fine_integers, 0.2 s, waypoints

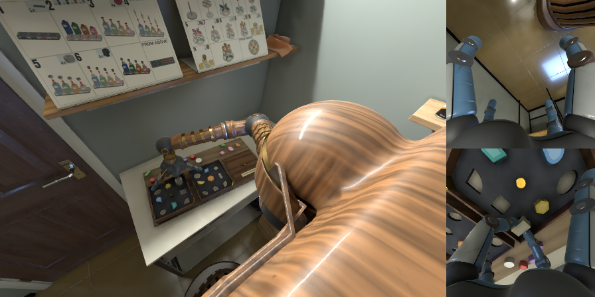R 615 -245 60, 0 0 -100, 95 -33 0, 23, tips 0 -21 179, 138 0 164, 0 22 179, -138 0 164. L 89 613 264, 0 0 -100, 0 -100 0, 195, tips 0 110 179, 110 0 179, 0 -110 179, -110 0 179. Base. Head -47 47. Camera 91 -57 855, 46 -50 -73, -73 -68 0
61469,-24519,5962,25586,18221,-52,2270,0,-2054,17897,13808,2,16434,-18,2175,17918,-13805,8,16437,8888,61320,26399,31403,1,-33,19540,0,10978,17881,10986,0,17877,-4,-10987,17877,-10986,-1,17877,0,0,0,-8193,8207

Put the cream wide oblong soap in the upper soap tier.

61495,-24547,5896,25667,18110,-69,1982,0,-1938,17837,14334,2,15906,-18,2015,17839,-14331,8,15905,8895,61338,26389,31406,2,-49,19540,0,10979,17881,10987,0,17877,-4,-10987,17877,-10987,-1,17877,-3,1,-1,-8176,8206
